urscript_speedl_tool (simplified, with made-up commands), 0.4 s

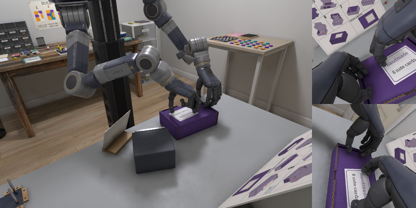R 84 395 640, 2 100 0, 100 -2 0, 67, tips 16 6 125, 24 88 125, 6 87 126, -10 40 66, -22 39 60. L 167 399 692, -17 97 -15, -47 5 88, 29, tips 15 -24 124, 21 -70 125, 4 -67 124, -12 -69 121, -28 -71 109. Base. Camera 473, -2 50 87, 100 5 0

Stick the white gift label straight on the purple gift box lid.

right: speedl(in_tool([-0.002, 0.000, 0.022, 0.01, 0.00, -0.12]), a=5)
right: rq_move(76)
right: set_thumb([0.000, 0.000, 0.000])
right: set_index([0.000, 0.000, 0.000])
right: set_middle([0.000, 0.003, 0.000])
right: set_ring([0.000, 0.000, 0.000])
right: set_little([0.000, 0.000, 0.000])
left: speedl(in_tool([0.000, 0.000, 0.000, 0.00, 0.00, 0.00]), a=5)
left: rq_move(162)
left: set_thumb([0.000, 0.000, 0.002])
left: set_index([0.000, 0.000, 0.000])
left: set_middle([0.001, -0.005, 0.002])
left: set_ring([-0.003, -0.003, 0.001])
left: set_little([0.000, 0.000, 0.000])
set_base([0.000, 0.000, 0.000])
